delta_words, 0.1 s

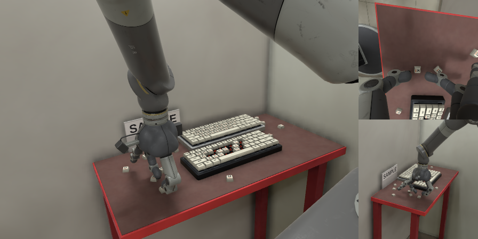R -77 415 596, -2 100 5, -48 -5 88, 29, tips 0 -27 158, 30 125 157, 0 25 160, -30 124 157. Camera 443, -3 38 92, 100 8 0

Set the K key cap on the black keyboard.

R right 1 down 4 close 5t500505500i500500500m500495500r500500500
